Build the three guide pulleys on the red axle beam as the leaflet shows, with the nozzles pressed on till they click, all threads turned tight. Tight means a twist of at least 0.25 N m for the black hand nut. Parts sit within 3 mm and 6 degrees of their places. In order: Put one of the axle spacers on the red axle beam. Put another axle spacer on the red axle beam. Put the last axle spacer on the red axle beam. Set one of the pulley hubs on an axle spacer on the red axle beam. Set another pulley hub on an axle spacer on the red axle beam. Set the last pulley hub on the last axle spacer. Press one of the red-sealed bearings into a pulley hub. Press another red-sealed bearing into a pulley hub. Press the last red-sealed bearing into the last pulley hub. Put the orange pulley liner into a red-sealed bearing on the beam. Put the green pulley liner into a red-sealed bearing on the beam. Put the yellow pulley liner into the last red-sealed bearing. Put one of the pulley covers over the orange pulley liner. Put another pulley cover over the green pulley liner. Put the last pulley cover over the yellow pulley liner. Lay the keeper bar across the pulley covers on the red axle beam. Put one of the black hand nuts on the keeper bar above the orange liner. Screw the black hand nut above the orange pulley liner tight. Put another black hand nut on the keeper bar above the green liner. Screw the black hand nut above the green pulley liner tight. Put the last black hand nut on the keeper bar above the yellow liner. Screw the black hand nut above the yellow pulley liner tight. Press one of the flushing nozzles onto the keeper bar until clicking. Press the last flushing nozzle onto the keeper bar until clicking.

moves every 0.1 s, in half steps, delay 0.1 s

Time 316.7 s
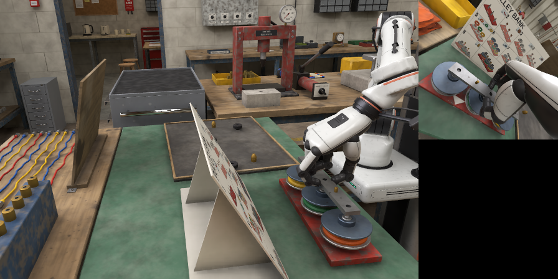C523 R569603425499599510401501486012t524543654i525590656m509564589r486561579l469559572e643520521

hold
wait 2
R501504502
R501514502
R503516503
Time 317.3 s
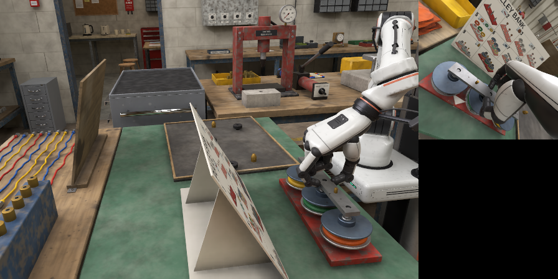C523 R569604425499599510401501486012t524543654i525590656m509564589r486561579l469559572e643520521

R502508501
R502502501
hold
hold
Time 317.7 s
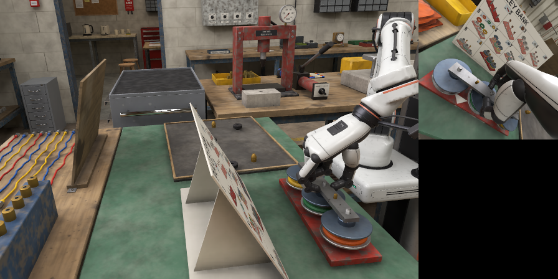C523 R569607425499599510401500486012t524543654i525590655m509564589r486561579l469559572e643520521

R501500502t501509497i502491496
Rt500499500i500499500
Ri500501500
Rt500498500i500501500
Rt500498500i500502500
Rt500497500i500502500
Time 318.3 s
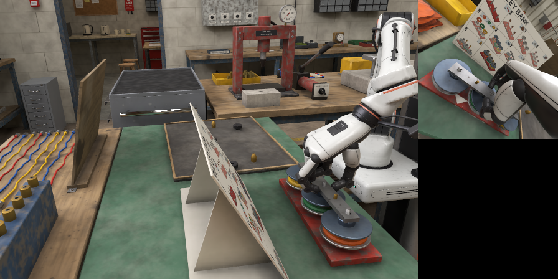C523 R569608425499599510401501486016t524541654i525592656m509564589r486561579l469559572e643520520

Rt499496500i499504500m500498506r500500504l501498504
Ri499504500m500499508r500498505l500498504
Rm500500508r500497510l501497508
Rt500499500i500501500m500500508l500499505
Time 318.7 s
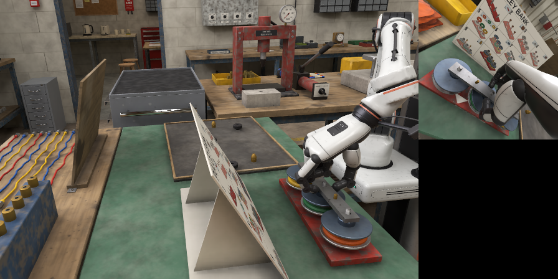C523 R569608425499599510401501486021t524537654i524596656m509562595r486560583l469558575e643520520

Rm500499507r500500505l500500505
R501496502m500499506r500500503l500500502
R501482502t499495501i499505501r500500503l501500502
R499460502l501500502
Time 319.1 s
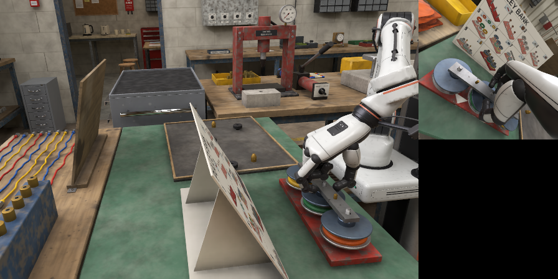C523 R569608425499599510401501486022t524536654i524597656m509562604r486558590l469556582e643520521

R489444516496502499500r500499502l501500502
R475440545494504498500
R457452571492506498500l500499501
R447476585492508500500
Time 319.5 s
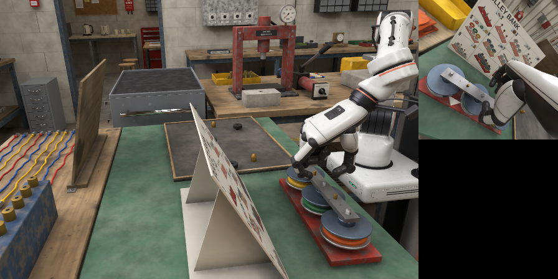C523 R566597429500600508401501488029t523531655i523602657m509562605r486557593l470556584e644519526

R443498592492508500500
R442504594492508500500
R442506594494508500500
R445508592498508501500
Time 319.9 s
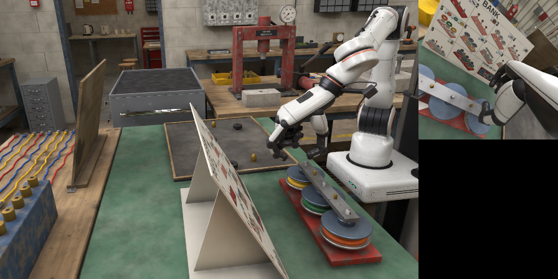C523 R554595448501600501400501493029t523531655i523602657m509562605r486557594l469555584e647516537

R446512595499508502500
R447514593501506502500
R445516590
R440520585502498501500
